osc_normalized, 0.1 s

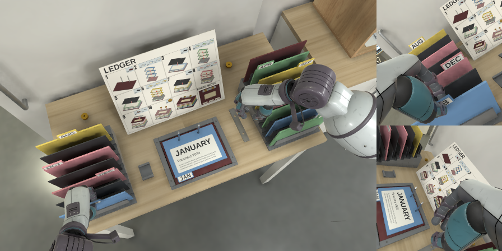R 834 -194 250, -1 -1 -100, 73 69 -2, 13, tips 21 41 153, 34 75 155, 9 75 154. L 762 363 177, 13 0 -99, -99 0 -13, 0, tips 23 -48 154, 32 -67 153, 5 -67 154. Base. Camera 539 124 1114, 35 -13 -93, -36 -93 -1

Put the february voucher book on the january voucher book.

[0.000, 0.000, 0.000, 0.000, 0.000, 0.000, 0.78, 0.000, 0.000, 0.000, 0.000, 0.000, 0.000, 0.000, 0.000, 0.000, -0.003, -0.025, 0.127, 0.000, 0.000, 0.000, 1.00, 0.001, -0.025, -0.019, 0.000, 0.025, -0.019, 0.006, 0.006, -0.012, 0.000, 0.000, 0.000]
